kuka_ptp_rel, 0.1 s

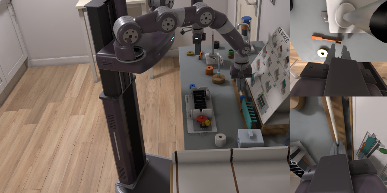R joints -37 84 -3 62 0 37 -73, 469 124 43, 0 0 -100, 94 34 0, 6. L joints 69 35 56 90 -29 0 -30, 163 452 52, 0 -1 -100, 16 -99 1, 24. Torso joints 889. Base. Camera 694 -1330 993, -38 74 -55, 91 39 -11

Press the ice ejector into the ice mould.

R: GRIP(0.5)
